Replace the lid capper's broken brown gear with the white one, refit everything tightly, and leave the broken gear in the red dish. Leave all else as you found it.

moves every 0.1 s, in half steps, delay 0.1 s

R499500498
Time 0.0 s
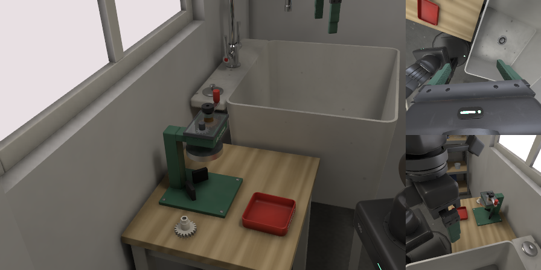C532 R569596520500600500495500600110e607535435

R486500492500508500500
R467500485500522500460
R442500475500546500460
R420504468500570500460
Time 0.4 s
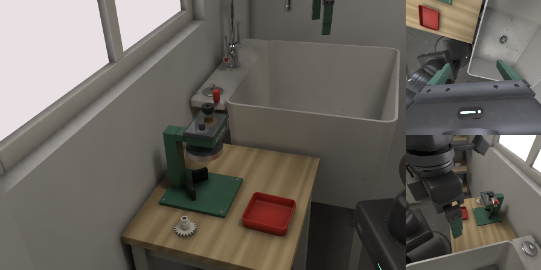C532 R565596518500600500507500600110e606535435

R413508466500584500460
R415510467500592500461
R422512469501594502500
R427516469501594502500
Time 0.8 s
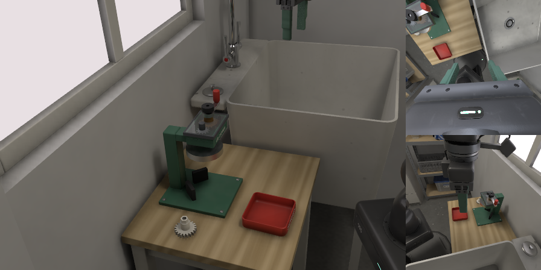C532 R547598511501600500565499576070e603536437

R432516472501596502500
R435516473501596502500
R435516473499596503500
R435516473499596503500
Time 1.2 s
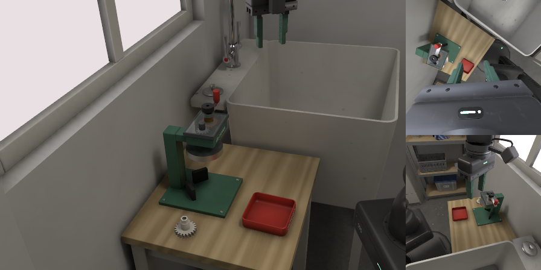C532 R532602505500600501599500516048e598536439

R435518475500596500500
R437520474500596500500
R435522473501594502500
R434522471501594502500
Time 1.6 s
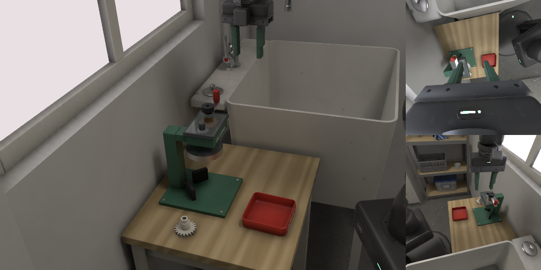C532 R518606499501600500585500448048e590538441

R431526470501594502500
R428532471499594503500
R428540471499592503500
R428548471500586500500
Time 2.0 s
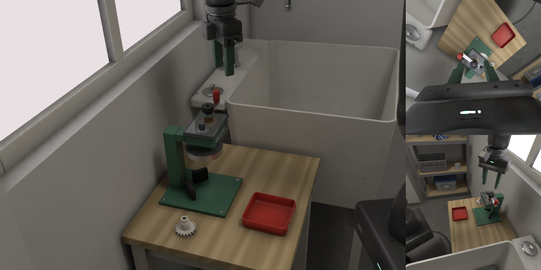C532 R502613493500600500532500405048e581540443

R444552476500566500500
R469550486501540502500
R492534495501518502500
hold
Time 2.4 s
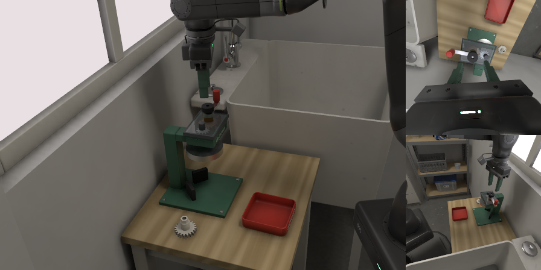C532 R492622489500600500492500400048e571544444

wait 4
R504498499
hold
R504498499
hold
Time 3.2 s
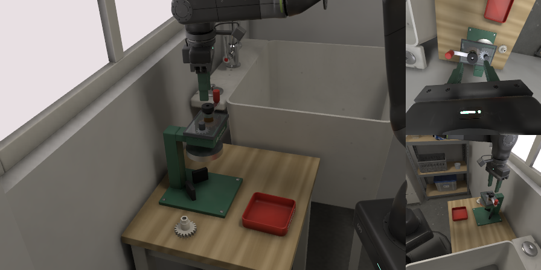C532 R492624489500600500490500400048e570544444

hold
R504522500500502500500
R507544502
R507552502500502500500
R504544500500502500460
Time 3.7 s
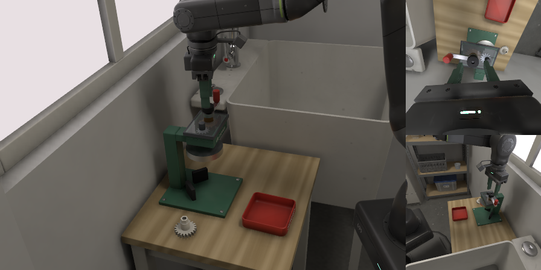C532 R493630489500600500489500401048e570544444

R502526499500500500460
R502508499500500500460
R502498499501500502500
hold
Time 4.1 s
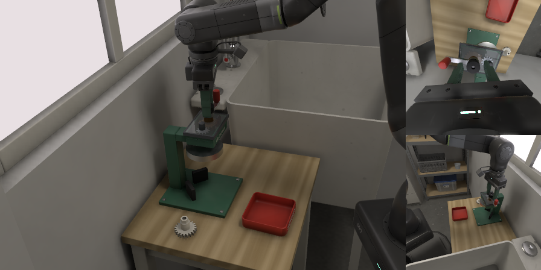C532 R493635490500600500489500401040e568545445

R504498499500500500470
R504498499500492500500
R502496499500454500500
R502496499500412500500
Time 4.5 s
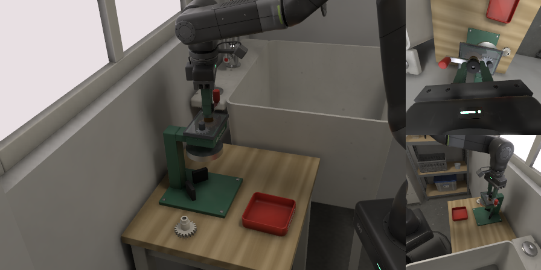C532 R493635490500600500495500400030e568545445

R502496499500390500500
R502496499500386500500
R504494499500386500500
R504494499500386500500
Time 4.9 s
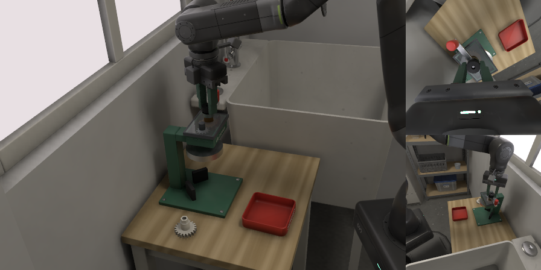C532 R493635490500600500567500426030e568545445

R504494499500386500500
R504492499500388500500
R504492499500388500500
R502492499500388500500
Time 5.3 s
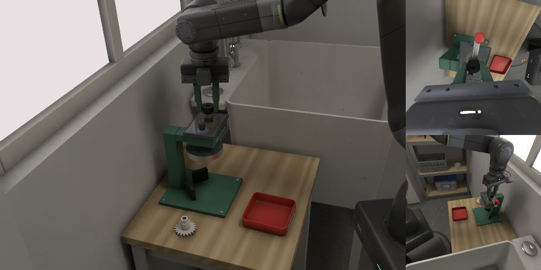C532 R493635490500600500600500501030e568545445

R502492499500388500500
R502492499500386500500
R504492499502386499500
R504492499502388499500
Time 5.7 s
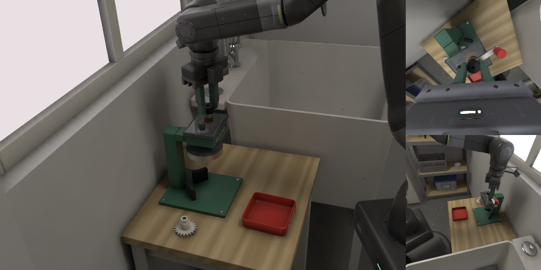C532 R493635490500600500566500575030e568545445

R504492499500388500500
R504492499500388500500
R502492499502386499500
R502492499502386499500
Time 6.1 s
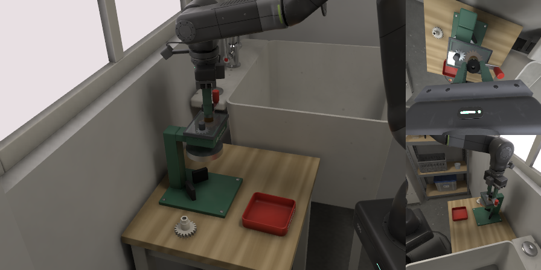C532 R493635490500600500489500599030e568545445

R502492499500388500500
R504492499500388500500
R504492499502386499500
R504492499502386499500
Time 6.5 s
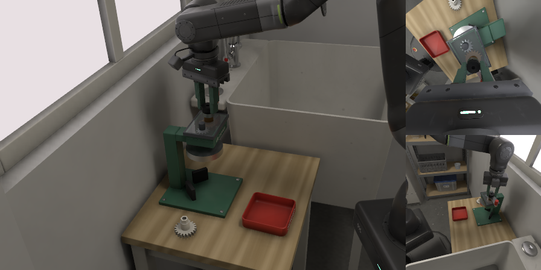C532 R493635490500600500425500566030e568545445

R502492499500388500500
R502492499500388500500
R502492499500388500500
R504492499500388500500
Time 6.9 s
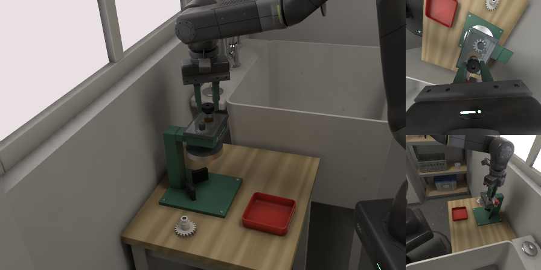C532 R493635490500600500402500479030e568545445

R504492499501386502500
R504492499500394500500
R502492499500434500500
R502492499500476500500
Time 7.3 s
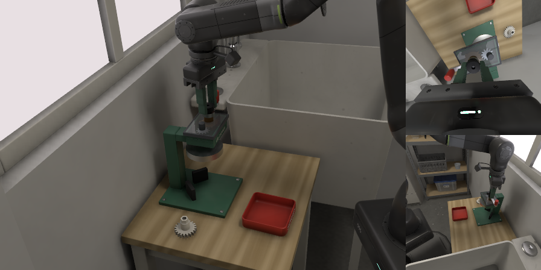C532 R493635490500600500445500416030e568545445

hold
hold
R504492499500500500510
hold
hold
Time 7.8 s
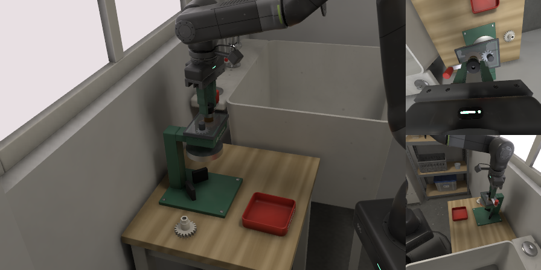C532 R493635490500600500449500414030e568545445

hold
R501502497500508500500
R501500497500550500500
R501500497500594500500
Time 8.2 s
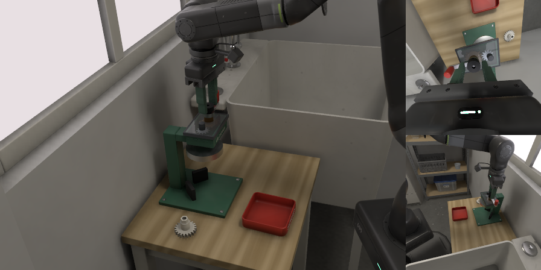C532 R493634490500600500449500414040e568545445

R501500497500614500500
R502500499500618500500
R502498499500620500500
R502498499500620500500
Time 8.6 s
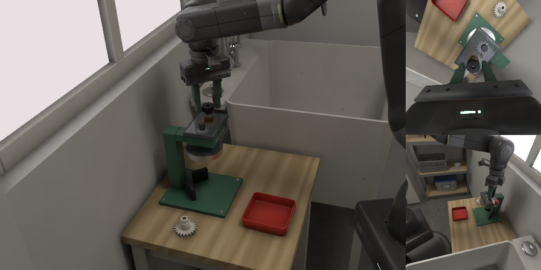C532 R493635490500600500403500476040e568545445

R502498499500620500500
R502500499500618500500
R501500497500618500500
R503498497500620500500
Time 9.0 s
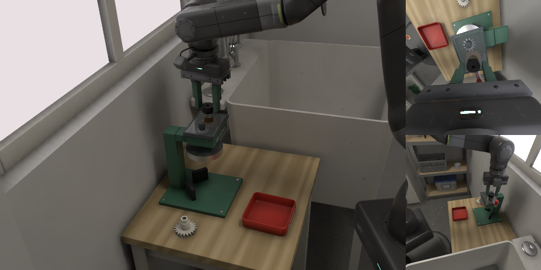C532 R493635490500600500420500560040e568545445

R504498499500620500500
R502498499500618500500
R502498499500618500500
R502498499500620500500
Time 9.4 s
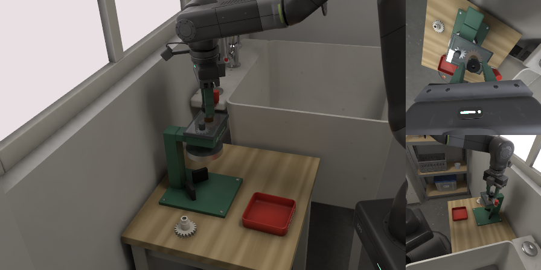C532 R493635490500600500496500600040e568545445

R502500499500620500500
R501500497500620500500
R501498497500618500500
R502498499500618500500
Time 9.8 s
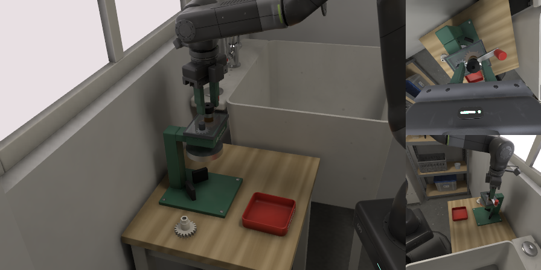C532 R493635490500600500575500566040e568545445

R502498499500620500500
R502500499500620500500
R502498499500620500500
R502498499501618502500
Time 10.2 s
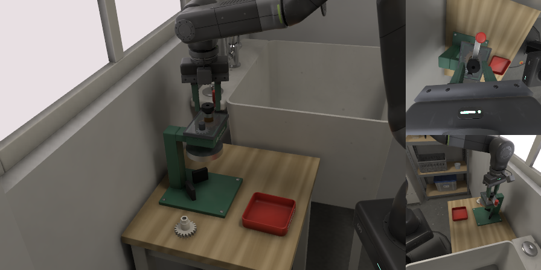C532 R493635490500600500599500484040e568545445

R503498497501618502500
R503500497500620500500
R502500499500620500500
R502498499500610500460
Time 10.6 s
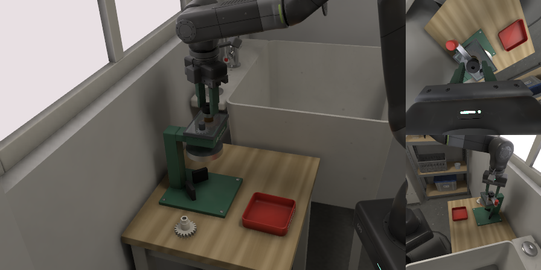C532 R493635489500600500550500413040e568545445

R502498499500570500500
R502498499500526500500
hold
R502498499500492500500
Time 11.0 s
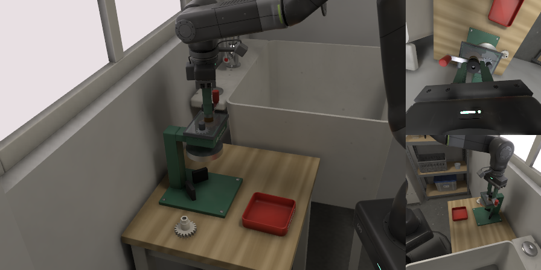C532 R493635490500600500499500400030e568545445

R502498499500450500500
R502498499500406500500
R501496497500386500500
R501496497500382500500
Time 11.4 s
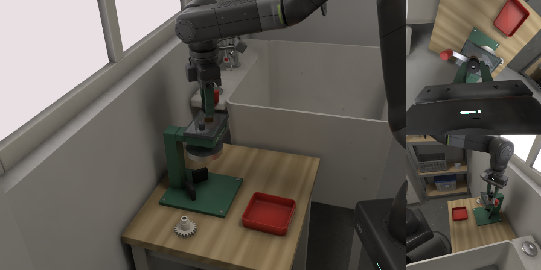C532 R493635490500600500534500406030e568545445

R501496497500380500500
R501494497500380500500
R502494499500380500500
R502494499500380500500
